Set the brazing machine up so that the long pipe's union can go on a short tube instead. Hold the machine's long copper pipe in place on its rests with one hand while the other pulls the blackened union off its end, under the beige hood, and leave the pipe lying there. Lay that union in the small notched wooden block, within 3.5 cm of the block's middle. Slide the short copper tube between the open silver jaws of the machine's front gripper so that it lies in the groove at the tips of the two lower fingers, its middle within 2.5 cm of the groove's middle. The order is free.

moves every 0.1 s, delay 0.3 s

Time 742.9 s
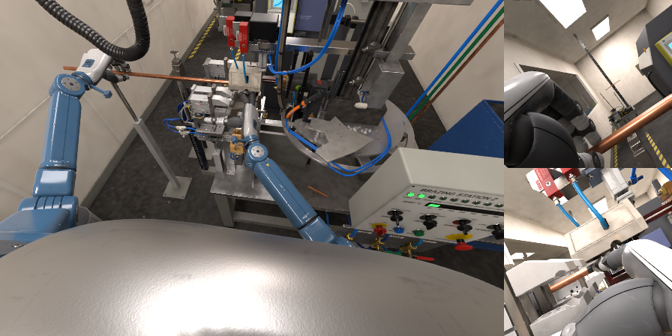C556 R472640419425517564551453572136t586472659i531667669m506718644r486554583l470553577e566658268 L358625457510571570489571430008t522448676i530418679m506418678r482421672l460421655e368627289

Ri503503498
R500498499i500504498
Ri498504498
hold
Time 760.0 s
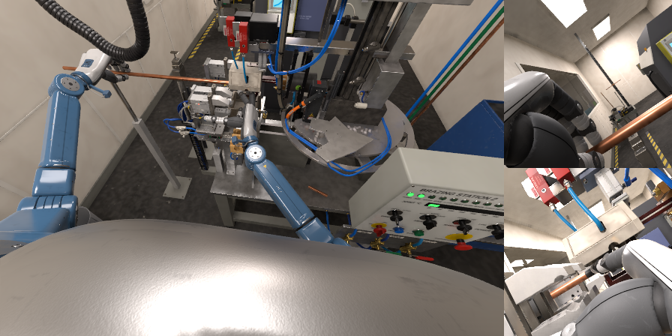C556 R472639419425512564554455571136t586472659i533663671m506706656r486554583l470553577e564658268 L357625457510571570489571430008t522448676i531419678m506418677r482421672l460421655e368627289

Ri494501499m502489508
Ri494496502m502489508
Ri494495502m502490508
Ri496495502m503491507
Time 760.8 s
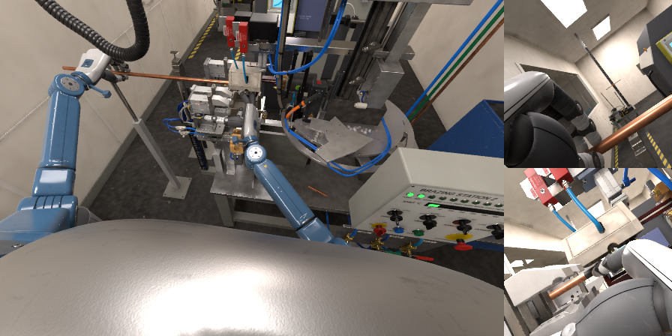C556 R472639419424512564554455571136t586472659i527658673m507704657r486554583l470553577e564658267 L357625457510571570489570430008t522448676i531419678m506419677r482421672l460421655e368627289

R498499498i502502499m499494506
Ri501496502m499493506
Rm498494505
Rm498496502
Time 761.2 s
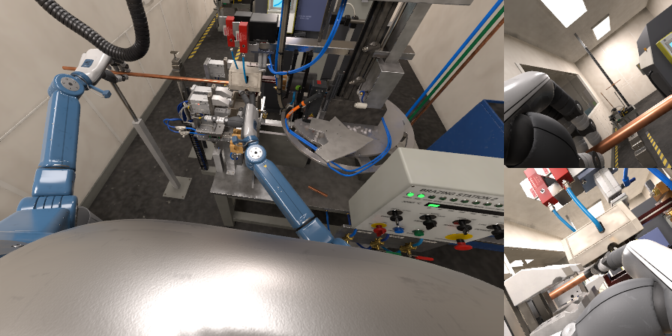C556 R472639419424512564554455571136t586472659i532662671m506705657r486554583l470553577e564658267 L357625457510571570489570430008t522448676i531419678m506418677r482421672l460421655e368627289

Ri500502500m499498501
Ri500503499m500499500
Ri500505498m502497502
Ri500506497m503495503
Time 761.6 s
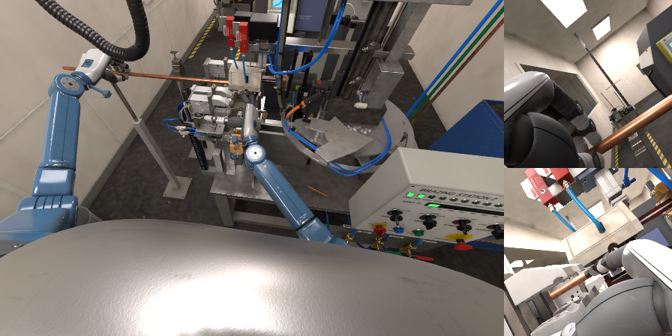C556 R472639419425512565554455571136t586472659i532658673m505705657r486554583l470553577e564658268 L357625457510571570489571430008t522448676i531419678m506418677r482421672l460421655e368627289

Rm504493506
Rm504492507
R500498498i500505497m504494506
Ri499506497m504493507
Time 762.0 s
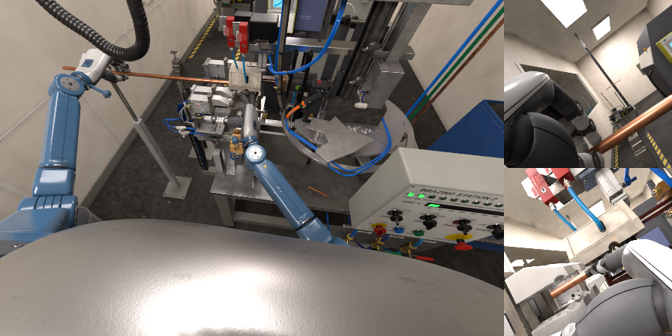C556 R472639419424512564554455572136t586472659i532663671m506706655r486554583l470553577e564658268 L357625457510571570489571430008t522448676i531419678m506418677r482421672l460421655e368627289

Ri498508496m503492507
Ri497510494m503491507
Ri496509495m502492506
Ri496501499
Ri496495502
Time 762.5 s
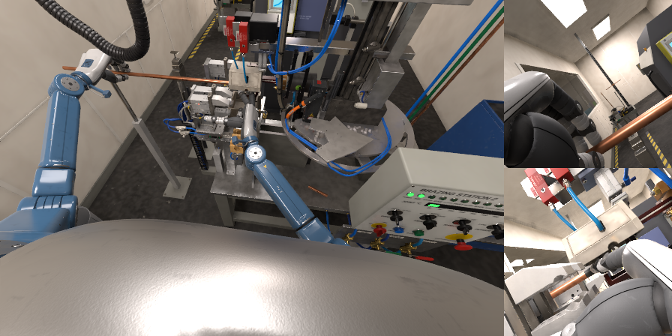C556 R472639419424512564554455571136t586472659i533664671m506706656r486554583l470553577e564658267 L357625457510571570489571430008t522448676i531419678m506418677r482421672l460421655e368627289

Rm504491507 Lt502468487i498523490m500507497r500503499
Ri498495502m505491507
Ri502496502m504491507
Ri503498501m503491507
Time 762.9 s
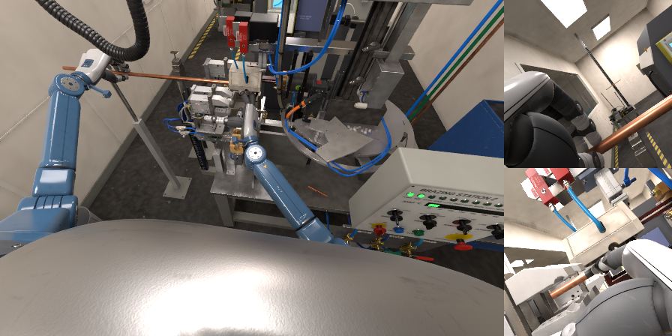C556 R472639419424512564554455571136t586472659i529660672m506705657r486554583l470553577e564658267 L357625457510571570489571430008t522448676i531419678m506418677r482421672l460421655e368627289

Rm501491507
Ri501501500m500492506
Rm499492506
Ri500502499m499493505
Ri501504498
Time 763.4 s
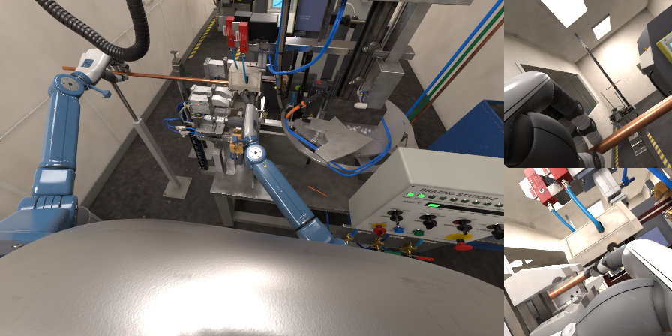C556 R472639419425512565554455571136t586472659i531657673m507704658r486554583l470553577e564658267 L357625457509571570489571430008t522448677i532419678m506419677r482422672l460421655e368627289

Ri501503499m500494505
Ri500500501m501494505
Ri500509495m501510491
Ri500507496
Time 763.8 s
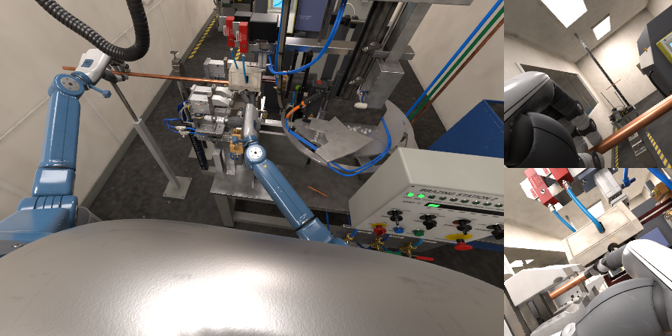C556 R472638419425512565554455571136t586472659i532661672m505704657r486554583l470553577e564658267 L357625457509571570489571430008t522448677i532419678m506419677r482422672l460421655e368627289

Ri501510495m501510491
Ri501511494m500507492
Ri501511494m500504496 L501499498
Ri499509494
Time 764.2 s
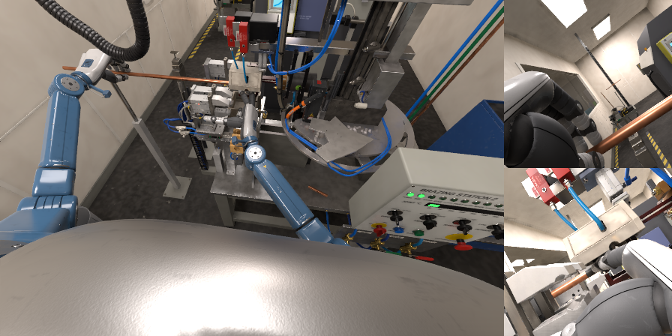C556 R471639419424512564553455572136t586472659i532667669m506713649r486554583l470553577e564658268 L357625457510571570489571430008t522448676i532419678m506419677r482422672l460421655e368627289

Ri498508495m499499501
Ri497509494
Ri496508495
Ri495507495
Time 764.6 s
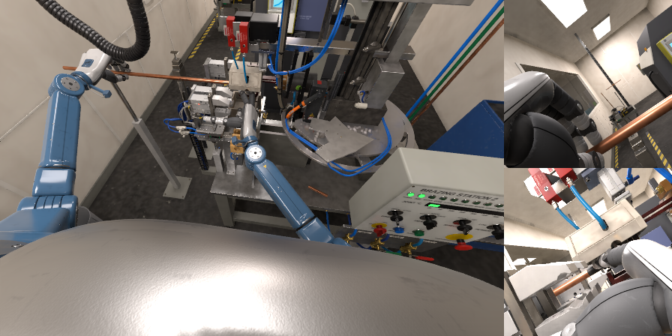C556 R471639418424512563552455572136t586472659i534671666m506719644r486554583l470553577e565658268 L357625457510571570489571430008t522448676i532419678m506419677r482422672l460421655e368627289

Ri495505497
hold
Ri497505497
R503500500i498506496 L501499499
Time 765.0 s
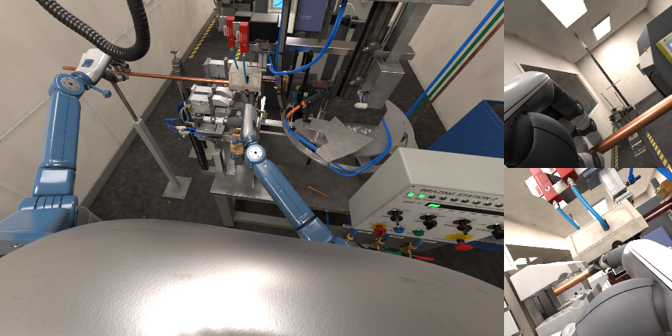C556 R471639418423512563552454572136t586472659i532672666m505717645r486554583l470553577e565658268 L358625457510571570489571430008t522448676i532419678m506419677r482422672l460421655e368627289

R501500500i499506496
R500500501i500505496
R499500501i501506496e500496508
R499500501i502506496e503496510 Li496524489r501503499
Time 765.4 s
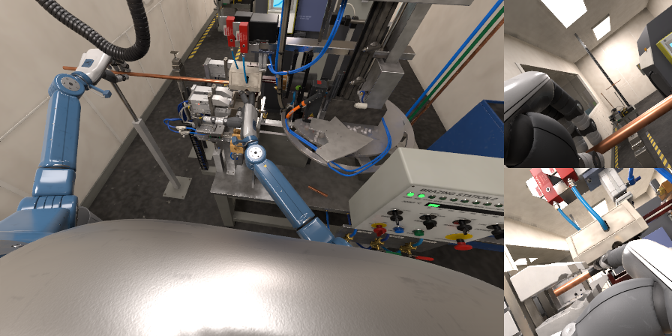C556 R471639418423512563552454572136t586472659i532672666m505717645r486554583l470553577e565658268 L357625457510571570489571430008t522448677i532419678m506419677r482422672l460421655e368627290

Ri501502500
Ri500497503
R502499500i498495504 Li500523490
Ri497494503
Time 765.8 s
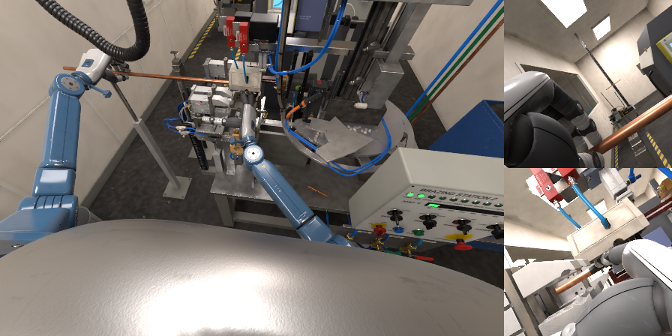C556 R469639419424512564553455572136t586472659i534675664m505717645r486554583l470553577e565657270 L358625457510571570489571430008t522448676i529419678m506419677r482422672l460421655e368627290

Ri498498501
R500501498500500499500i497502499
R500502498500500498500i497503498
R501503499499500498500i498507496
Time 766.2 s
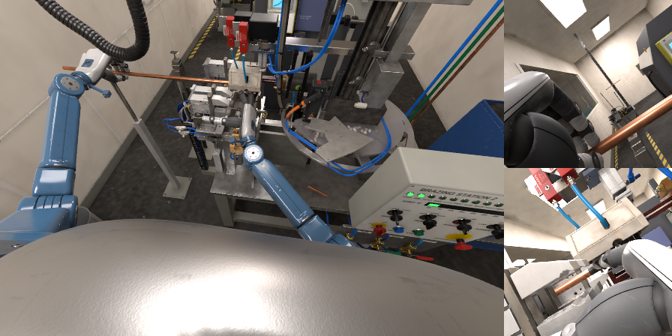C556 R470639419424512564553455571136t586472659i533669667m505717645r486554583l470553577e565657270 L357625457510571570489570430008t521448676i528419678m505419677r483422672l460421655e368627290

R502502500499500498500i500506496
R503501500i501506497
R504499501i502506497
hold
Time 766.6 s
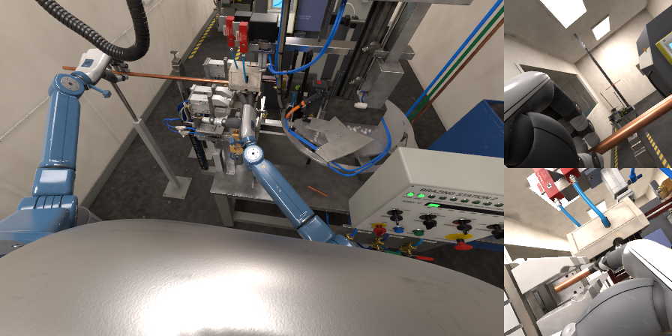C556 R470640419425514564552453571136t586472659i532671666m505717645r486554583l470553577e566657270 L357625457510571570489571430008t521448676i528419678m505419677r483422672l460421655e368627290

Ri500506496
R502498500i498506496
Ri497506496
R502498500500500501500i495506496m501493508
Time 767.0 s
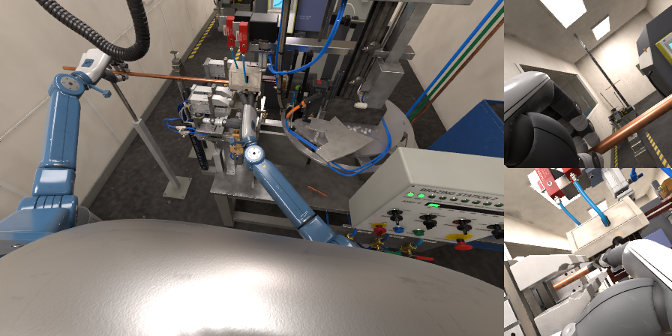C556 R470641419425515564551453572136t586472659i534673665m505717645r486554583l470553577e566657270 L358625457510571570489571430008t521448676i528419678m505419677r483422672l460421655e368627290

Ri495506496
Ri495505496m501492508
Rm503492508
R502499500i495506496m504491509
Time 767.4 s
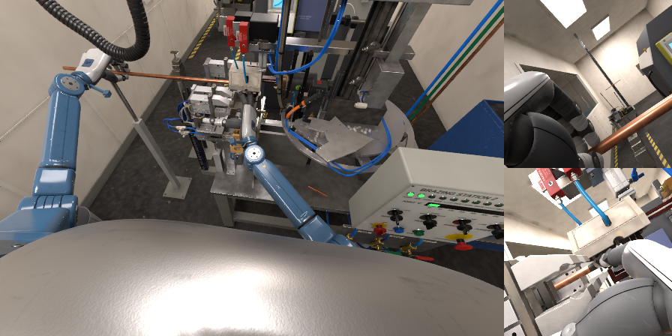C556 R470640419424515564551452571136t586472659i533673665m505715648r486554583l470553577e566657270 L358625457510571570489571430008t521448676i528419678m505419677r483422672l460421655e368627290

Ri496506496m505489510
Ri496506496m506489510
Ri496506496m507489509
Ri496506496m508489510
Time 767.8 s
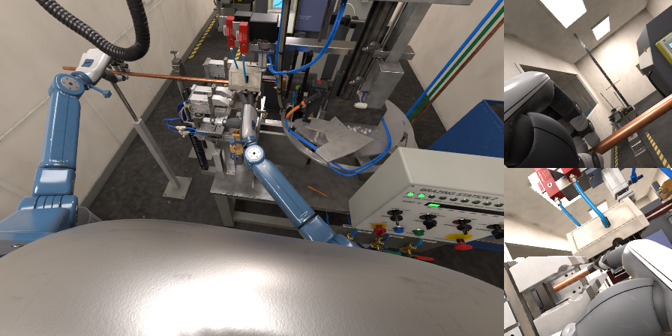C556 R470640419425514564552452571136t586472659i532671667m505713650r486554583l470553577e566657270 L357625457510571570489571430008t521448676i528419678m505419677r483422672l460421655e368627290

Ri495506496m508488510
Ri494506496m507488511
Ri493507495m506488510
hold
Ri492509494m506490509
Ri491513492m506491508
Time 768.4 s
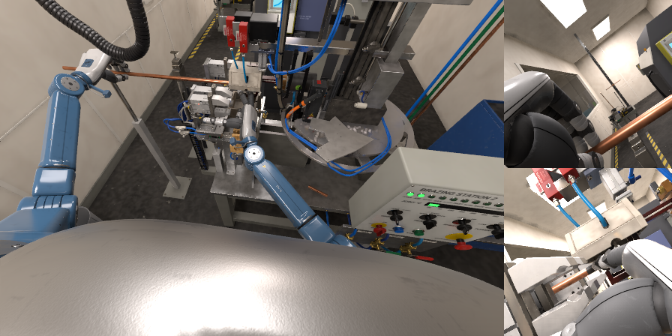C556 R471640419425514565552452571136t586472659i533669668m506711652r486554583l470553577e566657270 L357625457510571570489571430008t521448676i528419678m505419677r483422672l460421655e368627290

Rm505491508
Ri492513491m506492507 Li500523491m501506498
Ri492511493
Ri492509494
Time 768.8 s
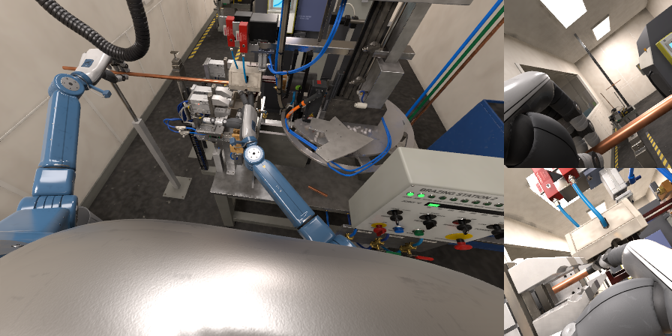C556 R470640419425514565552452571136t586472659i533670667m506711651r486554583l470553577e566657270 L357625457510571570489571430008t521448676i528419678m505419677r483422672l460421655e368627290

Ri493511492m507491508
Ri493510493m508490508
Rm508490509
Ri493507496m508488510
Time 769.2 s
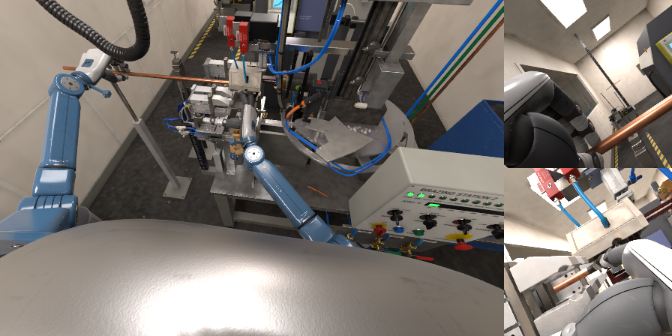C556 R470640419425514564552452571136t586472659i532670666m506712651r486554583l470553577e566657270 L357625457510571570489571430008t521448676i529419678m506419677r483422672l460421655e368627290

Ri493504498m509488511
Ri493503498m509487511
Ri493509494
Ri493507495
Ri493506496
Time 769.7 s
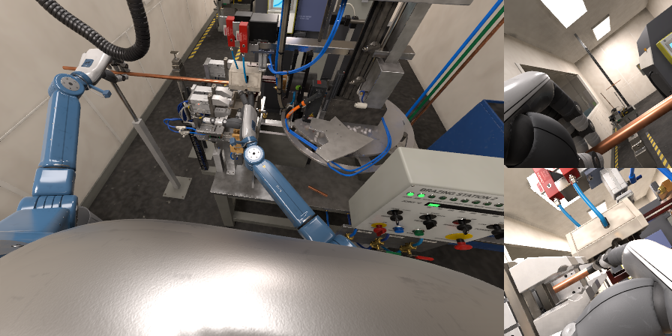C556 R471640419425514565552452571136t586472659i532669668m506711652r486554583l470553577e566657270 L357625457510571570489571430008t521448676i529419678m506419677r483422672l460421655e368627290

Ri493506496
R502500500i493508494 L498499499
R504500500i493506496 L495499500
R505499501i492506496 L493499500
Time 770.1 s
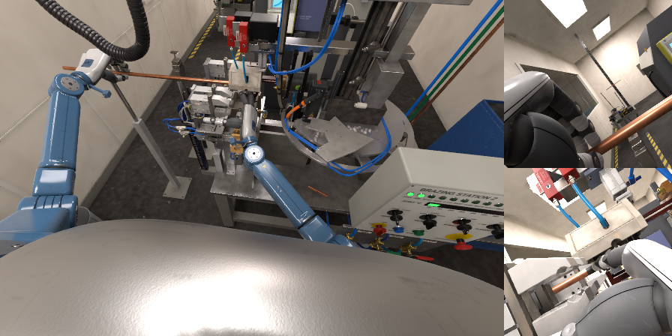C556 R471640419425514565552452571136t586472659i532668668m506710652r486554583l470553577e566657270 L357625457510571570489571430008t521448676i529419678m506419677r483422672l460421655e368627290

R506499501i491506496 L492499500
Ri491506496 L493500500
Ri491506496
R504501500i491506496
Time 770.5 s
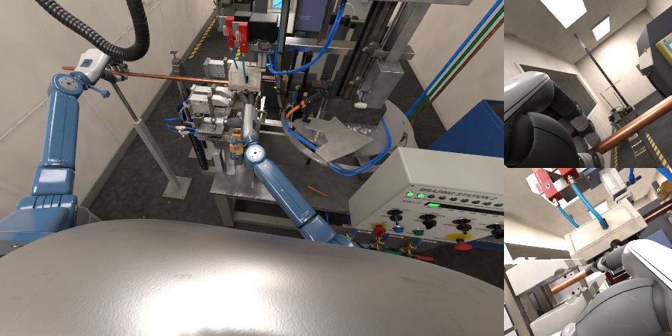C556 R471640420424514564551452571136t586472659i533664671m508707655r486554583l470553577e567657270 L356625457510571570489571430008t522448676i529419678m506419677r483422672l460421655e367627290

Ri492509495
Ri501513494
Ri506513493
Ri510512494
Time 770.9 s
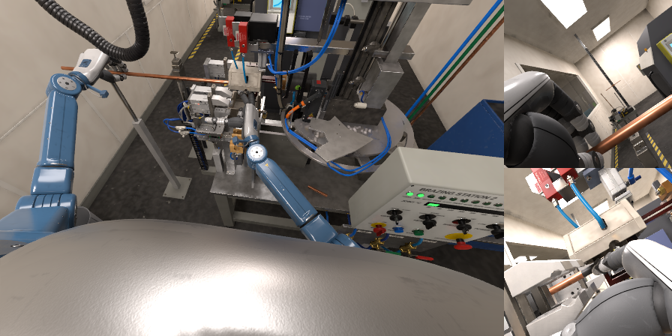C556 R472640420424515563551452572136t586472659i527661671m513703658r486554583l470553577e568657270 L355625457510571570489571430007t522447676i529419678m506419677r483422672l460421655e367626290

Ri510508496
Ri509505497 L499500499t501470488r500503499
Ri500493504m506505496 L499500499
Ri494487506m506512489
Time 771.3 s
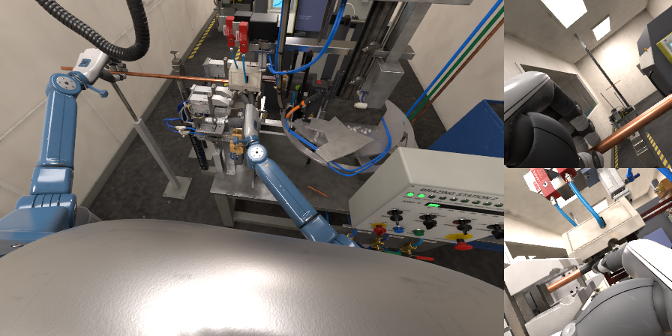C556 R472641420424515563551453572136t586472659i534665670m514703658r486554583l470553577e567657270 L355625457510571570489571430007t522446676i529418679m506418678r483422672l460421655e367626290

Ri495489505m502512488
Ri498494503m496510490
Rm492506495
Rm491503498
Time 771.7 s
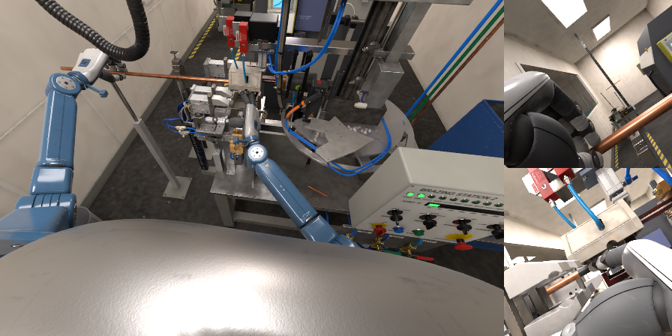C556 R473640420424514564552453572136t586472659i534657673m520710652r486554583l470553577e567657270 L354625457510571570489571430007t521447676i529418679m506418678r482422672l460421655e367626290

Rm493500500
Rm496500500
Rm498500500
hold
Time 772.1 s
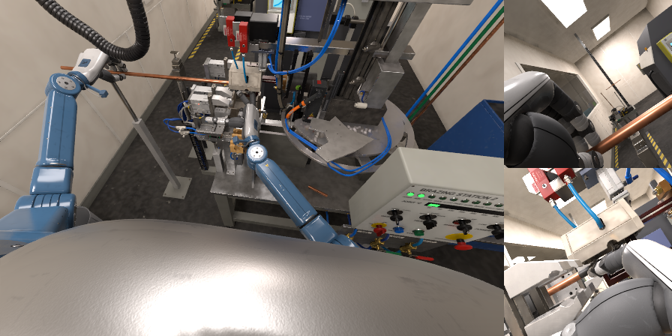C556 R473640420424514564552453572136t586472659i534654675m510718645r486554583l470553577e567657270 L354625457510571570489571430007t521447676i529418679m506418678r482422672l460421655e367626290

Rm499500500
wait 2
R498498498500500501500 L503499499
R495497498500500503500 L506499499
R493496497499500504500 L508499499
R494496497499500504500 L508499498t502473489i500523490
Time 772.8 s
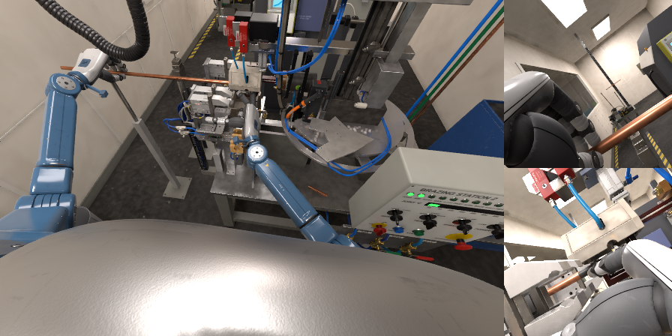C556 R472640420424514564552453572136t586472659i534654675m507718645r486554583l470553577e567657270 L355625457510571570489570430007t521447676i529418679m506418678r482422672l460421655e367626290

R496496498499500504500 L507500499t502478492i500520492m500505498r500502499
R497496498500500503500 L505501499t501483494i499517493m500504498
R498497498500500502500 L503503499t500487496i499513495m500502499r500501500
L502504500t501491498i499510497m500501500r500499500
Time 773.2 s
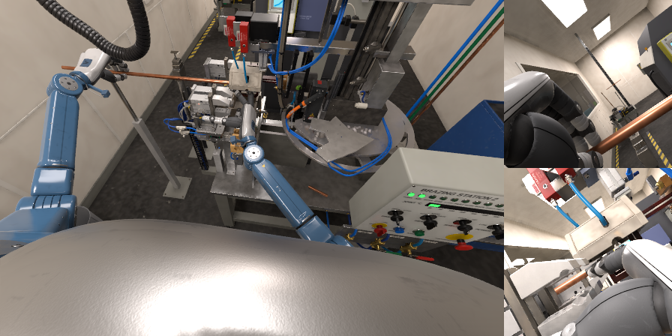C556 R469639419423510564554458572136t586472659i534654675m507718645r486554583l470553577e564657269 L357625457509571570489571430007t521447676i530419678m506419678r482422672l460421655e368627290

Lt501495499i500507498m500499500
Lt501495499i500506498
L503504500r500499500
L503504500
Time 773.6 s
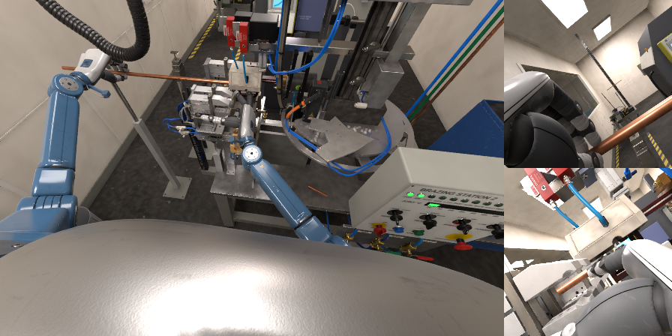C556 R469639419423509564555458572136t586472659i534654675m507718645r486554583l470553577e563657270 L356625457510571570489571430009t521448677i530418679m506417678r482421672l460421655e368627290

Ri499506497 Lm500501500
hold
Ri499509496
Ri500512494
Ri500511495
hold
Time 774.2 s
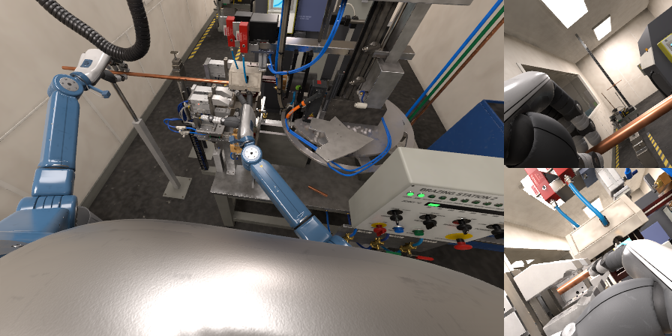C556 R468638419423509563555458572136t586472659i533659673m507718645r486554583l470553577e563657270 L356625457510570570489571430009t521448677i530418679m506417678r482421672l460421655e368627290

Ri500506497
Ri501511494
Ri500512492
Ri499506496
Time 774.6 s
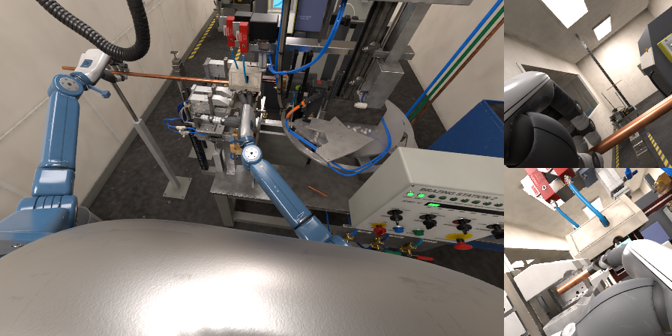C556 R468638419423509563555458572136t586472659i533670667m507718645r486554583l470553577e563657270 L356625457510570570489571430009t521448677i530418679m506417678r482421672l460421655e368627290

Ri498506496
Lt502496499r500499501
Ri497506496 L503504500
Rm500498502
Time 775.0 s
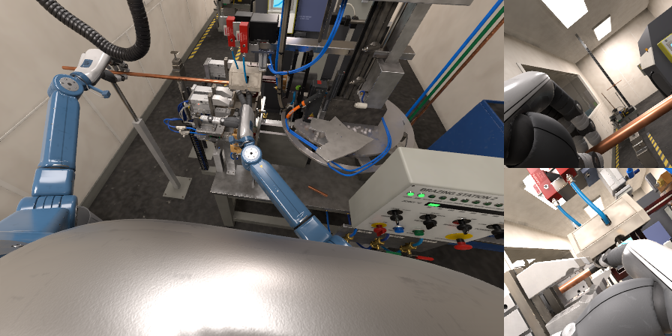C556 R468639419423510563554458573136t586472659i533674665m507718645r486554583l470553577e564657270 L357625457510570570489571430009t521447677i530418679m506417678r482421672l460421655e368627290

Lr500501500
hold
Rm499499501
Rm499498501
Ri499505496m499498502
hold
Ri500506495m500499502
Ri500507496m501499502
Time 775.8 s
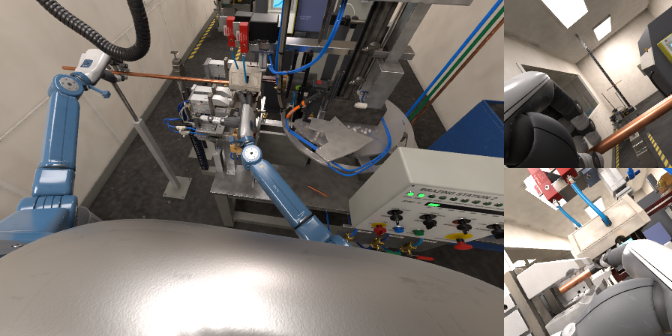C556 R468638419423510563554457573136t586472659i532674665m506716646r486554583l470553577e564657270 L356625457510570570489571430009t521447677i530418679m506417678r482420673l460421655e368627290

Ri500501500m502500501
Ri499498502m502500500
Ri498501499m502500499 Lr500502499
R502499500i498504498m500501498
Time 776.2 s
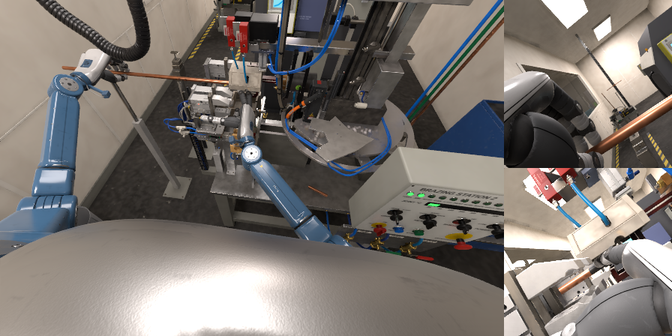C556 R468638419423510563554458573136t586472659i534674665m506716647r486554583l470553577e564657270 L356625457510570570489571430009t521448677i530418679m506417678r482420673l460421655e368627290

Ri497506496m499497503
Ri497506496
Ri496506496
Rm499495504
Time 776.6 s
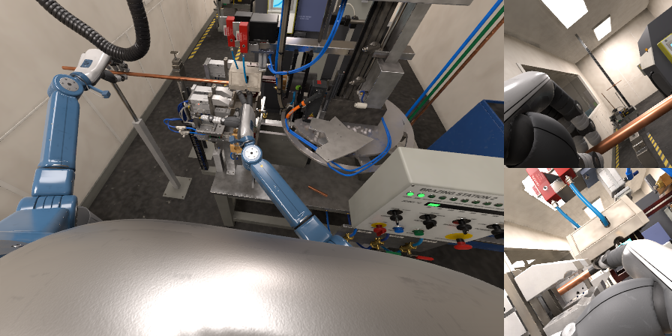C556 R468638419423509563554458572136t586472659i533672666m507716647r486554583l470553577e564657270 L356625457510570570489571430009t521448677i530418679m506417678r482421672l460421655e368627290

Rm499494505
Ri498505496m499493507
Rm500492508
Ri499507495m500492509
Ri500510494m501491509
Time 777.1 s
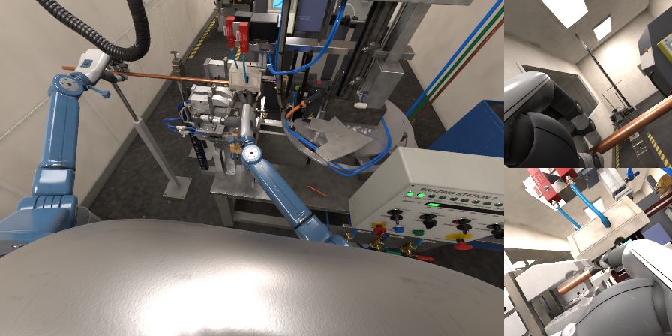C556 R468638419423509563554457572136t586472659i532671666m505713649r486554583l470553577e564657270 L356625457510570570489571430009t521448677i530418679m506417678r482421672l460421655e368627290

Ri500507496m502492508
Rm502493507
Ri499507496m501495505
Ri498507496m501497502
Ri497508495m500500499
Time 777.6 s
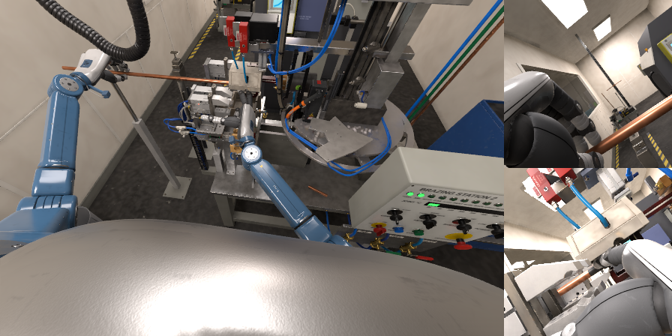C556 R469638419424509564555457572136t586472659i534671666m507712651r486554583l470553577e564657270 L356625457510570570489571430009t521448677i530418679m506417678r482421672l460421655e368627290

R502499500i496511492m499500499
R505499500i496509494m499497502 L502505498
R507499501i495506496m499494505
R507500501m499492508 L501505497
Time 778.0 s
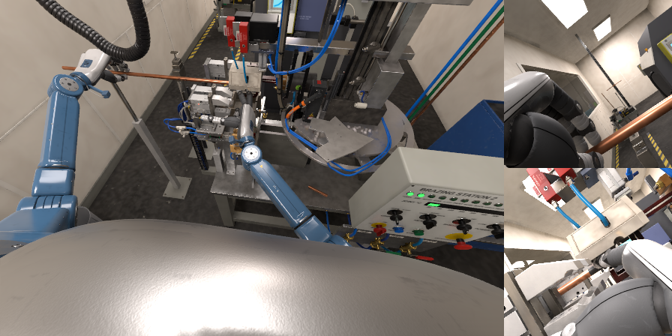C556 R468638419423510563554457572136t586472659i533673665m506715648r486554583l470553577e564657270 L356625457510570570489571430009t521448677i530418679m506417678r482421672l460421655e368627290

R506500501i495506496m500495506 Lr500501500
Ri495506496m501496506 L501505498
Ri495506496m502495506 Li499509497m500503499
Ri495506496m503497504
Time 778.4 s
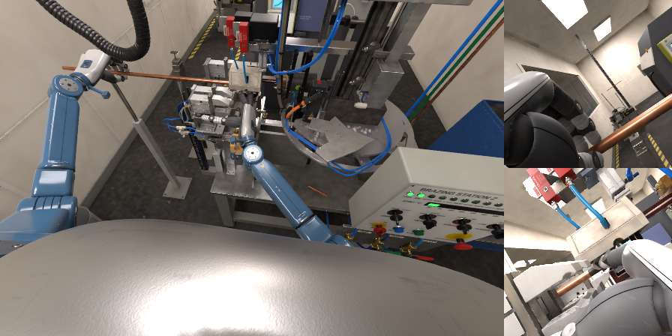C556 R469638419423510563554457572136t586472659i533670667m505711651r486554583l470553577e565657270 L356625457510570571489571431009t522446676i530416679m506416678r482420673l460421655e368627289

R504501501i495506496m504498502
R505501501i495506496m504501498 L501505499
R507501501i494506496m504504494 L500505499
R509500501m502504494 L499505499r501502499
R509500501i494508495m499502498 Lt500498499
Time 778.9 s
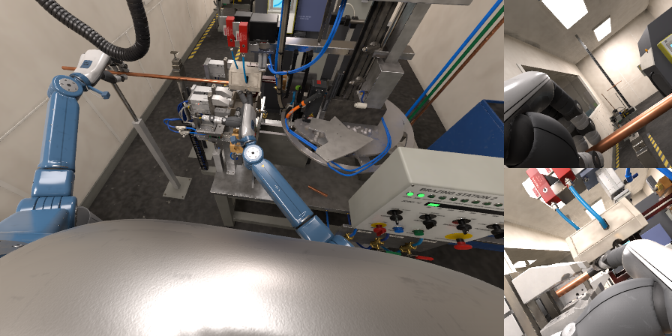C556 R469638419423509563554457572136t586472659i533669668m506711652r486554583l470553577e565657270 L356625457510570571489571431009t522446676i530416679m506416678r482420673l460421655e368627289

R506501500i495507495m497499502 L499505499
Ri503505497m497497504 Lr500501500
Ri505502499 Lt500497499
Ri505501500
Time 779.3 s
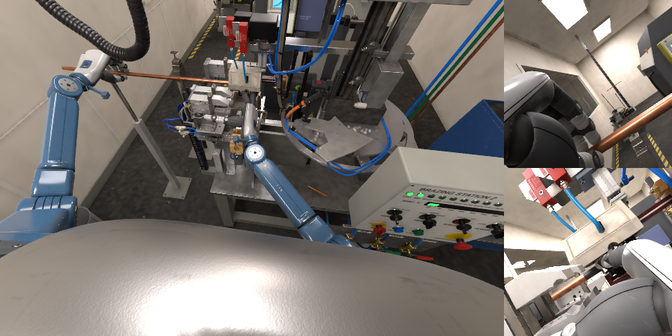C556 R472638419423510563554458572136t586472659i527676663m509715647r486554583l470553577e565657269 L355625457510570571489571431009t522446676i530417679m506416678r483421672l460421655e367627289

Ri503498502 L500505499
Ri501497502
hold
R500499500i500501499
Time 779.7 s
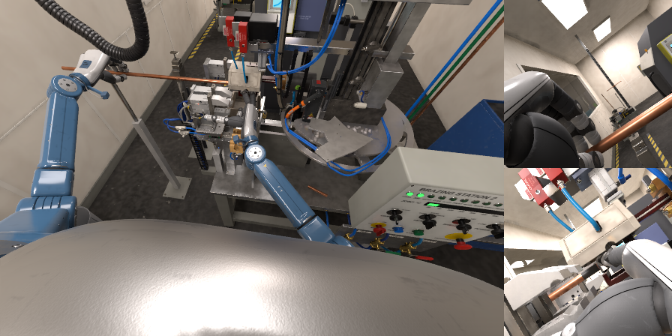C556 R472638419423509563555458573136t586472659i532678662m506712650r486554583l470553577e565658269 L355625457510570571489571431009t522446676i530417679m506416678r482420673l460421655e367627289

Ri500505497
L499505498
Ri501506496
Ri501505496 Lr500502499
